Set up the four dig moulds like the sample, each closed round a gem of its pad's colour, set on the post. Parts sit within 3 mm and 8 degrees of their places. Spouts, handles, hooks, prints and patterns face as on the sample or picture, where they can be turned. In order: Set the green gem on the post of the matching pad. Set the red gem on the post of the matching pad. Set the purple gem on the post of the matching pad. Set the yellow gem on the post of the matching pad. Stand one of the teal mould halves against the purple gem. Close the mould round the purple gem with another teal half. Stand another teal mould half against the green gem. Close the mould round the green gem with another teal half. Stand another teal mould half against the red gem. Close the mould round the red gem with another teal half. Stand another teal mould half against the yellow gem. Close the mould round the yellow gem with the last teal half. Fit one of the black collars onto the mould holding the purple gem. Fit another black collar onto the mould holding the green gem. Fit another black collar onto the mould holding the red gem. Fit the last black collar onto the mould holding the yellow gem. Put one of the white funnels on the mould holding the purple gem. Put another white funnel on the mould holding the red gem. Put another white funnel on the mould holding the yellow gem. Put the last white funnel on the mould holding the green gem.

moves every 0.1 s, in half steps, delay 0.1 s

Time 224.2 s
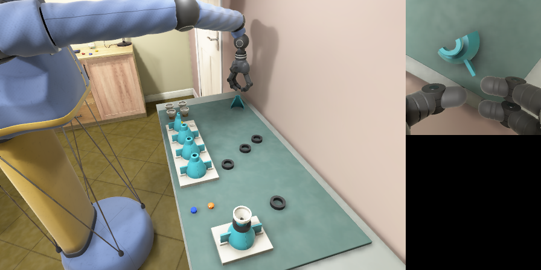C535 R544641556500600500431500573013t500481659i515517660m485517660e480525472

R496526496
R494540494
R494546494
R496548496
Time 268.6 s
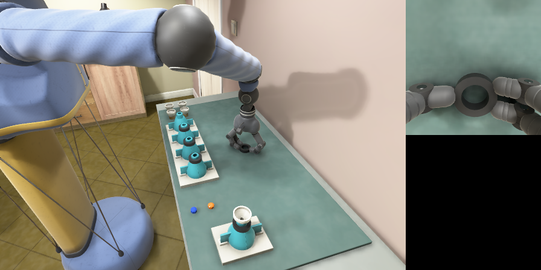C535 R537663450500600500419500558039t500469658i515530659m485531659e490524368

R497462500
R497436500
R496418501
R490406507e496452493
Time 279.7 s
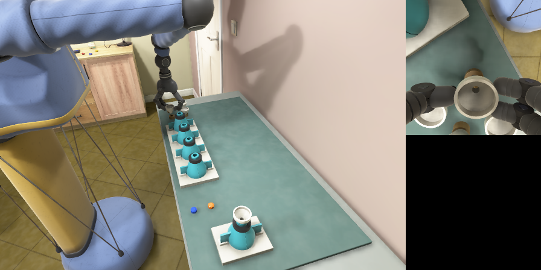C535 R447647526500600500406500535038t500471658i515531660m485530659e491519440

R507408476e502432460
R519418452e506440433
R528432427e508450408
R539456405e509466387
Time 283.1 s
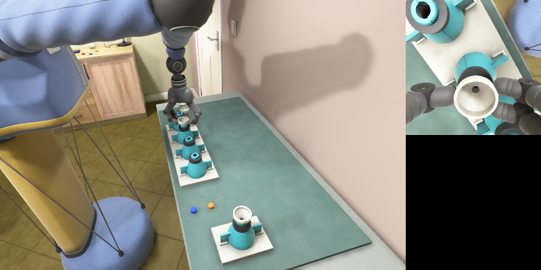C535 R471636468501600499406501535039t500470659i515532660m485530660e490507373

Rt500496500i500504502m500504502
Rt500494503i500505505m500505504
R499498501t500496502i500503503m500503503
Rt500497501m500502501
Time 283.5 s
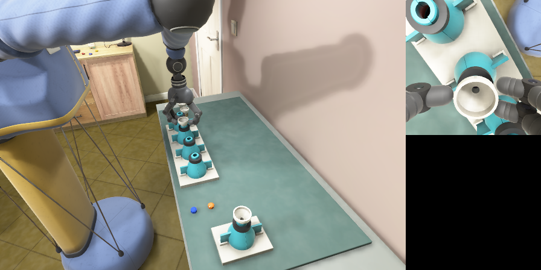C535 R471636468501600499406501535049t500464661i515537664m485535663e490507373

Rt500499500i500499499
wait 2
R497480503
R497458506
R495436523
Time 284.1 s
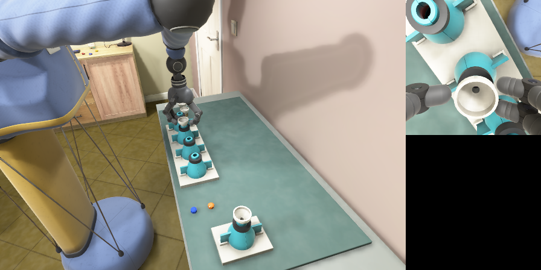C535 R471635468501600500406501535051t500463661i515536663m485536663e490506372

R492428545
R490440579e508460572
R489462609e514474600
R487482626e515492620
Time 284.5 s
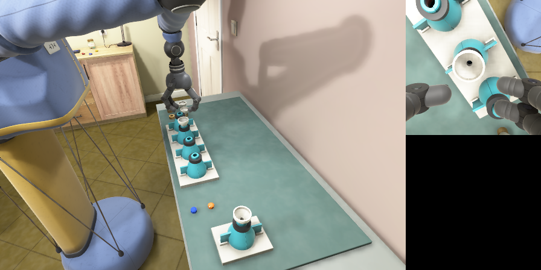C535 R470622477501600500406501535051t500463661i515536663m485536663e490497380

R484494632e512506626
R485498633e508512624
R485504630e499504624
R485520622e489484623
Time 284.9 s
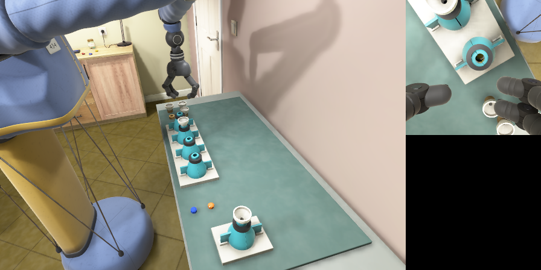C535 R468620504500600499406501535051t500463661i515536663m485536663e493497408

R486538609e486498615
R490560585e493534588
R493580560503500500500e501562557
R499586530e503566534
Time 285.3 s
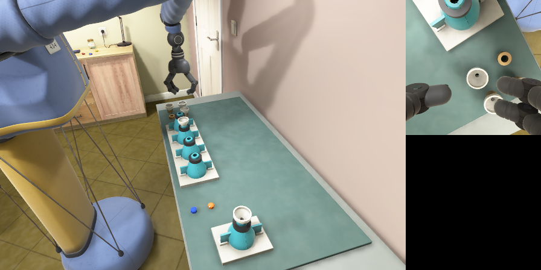C535 R465628527500600498406501535051t500463661i515536663m485536663e490498434

R500580511e506560514
R500560500
R497538500
R496518499
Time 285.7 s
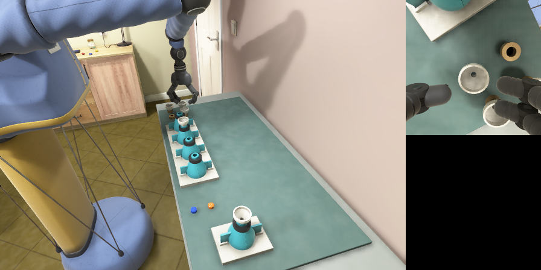C535 R466644532500600499406500535051t500463661i515536663m485536663e491509440

hold
hold
hold
hold
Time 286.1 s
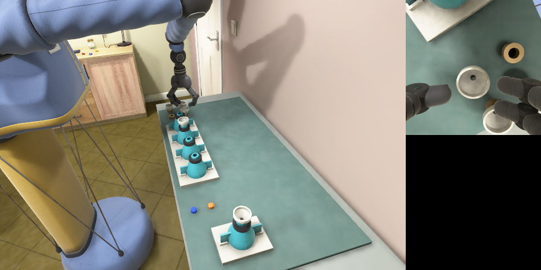C535 R465647531500600500406500535051t500463661i515536663m485536663e491511439

R500510500
R500524500
R499536501
R497540500t500504498i500496497m500496497
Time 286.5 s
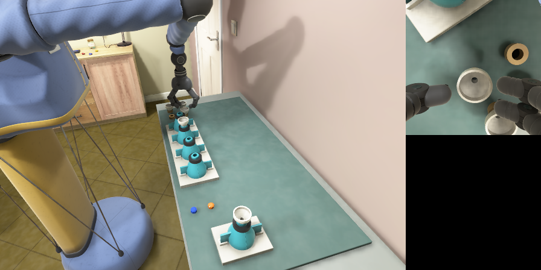C535 R466650531500600500406500535051t500463661i515536663m485536663e491513440

R497534500t500505498m500495497
R499522501t500504498i500496498
Ri500497499m500496499
R497502500i500495500m500496500
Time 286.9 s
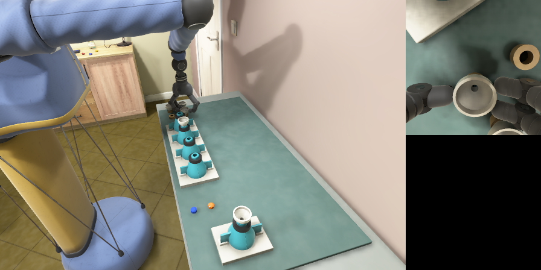C535 R466657531500600500406500535043t500467659i515532660m485532660e491519440

Rt500503500
Rt500504500i500499500m500500499
Rt500505499i500500499m500500499
Rt500505498i500499498m500499499
R497496503i500497498
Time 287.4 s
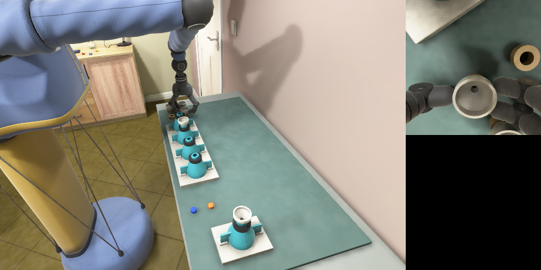C535 R465657531500600500406500535039t500469659i515531661m485530660e491519440

R497482503
R499464501t500503499
R497440500
R497422500
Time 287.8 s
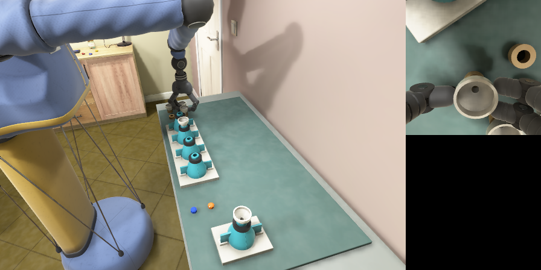C535 R466653531500600500406500535039t500470658i515532660m485530660e491517440

R499410499e498440484
R498410493i500496499m500497499e497434480
R501410476t500504499
R505418452i500495499
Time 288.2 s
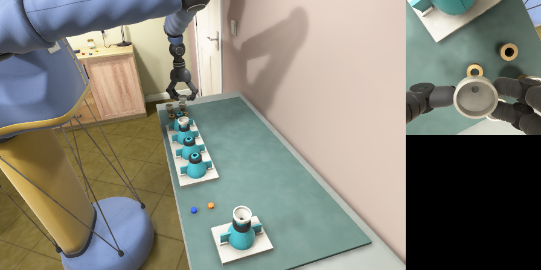C535 R466636530500600500406500535039t500470658i515532660m485530659e491504436

R510434426
R512454404
R515474389e505476385
R515488384e501484384
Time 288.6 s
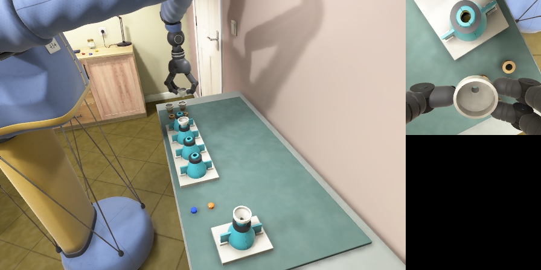C535 R468622515501600500406501535038t500470658i515531660m485530659e492494419

R515496381i500496499e498494378
R513498380t500503499i500497499m500498500e492498376
R515498378e486500373
R515498378e479500374
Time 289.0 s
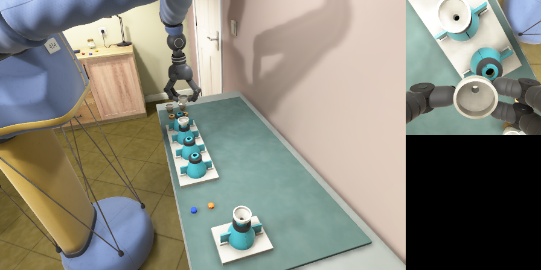C535 R471621490501600501406500535038t500470658i515531660m485530659e491492393

R516498379e474502372
R516500382e467500376
R515504387
R512508395
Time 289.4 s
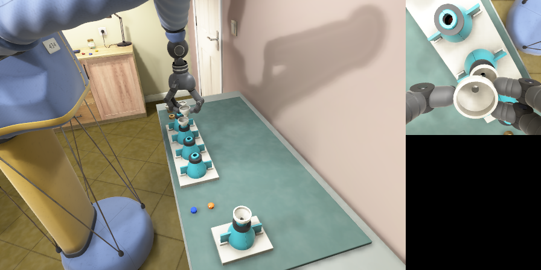C535 R475621463500600501406500535038t500470658i515531660m485530660e485491366

R510516412
R509522433499500499500e473518430
R504524462
R500520483
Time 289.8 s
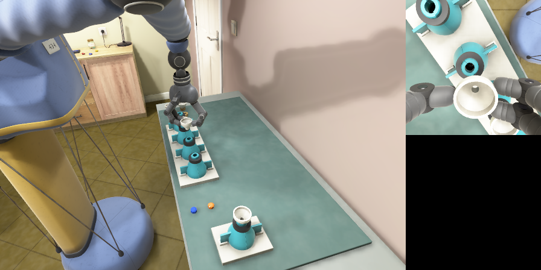C535 R478625444500600501406500535038t500470658i515531660m485530660e478494346

R499512496
hold
hold
hold
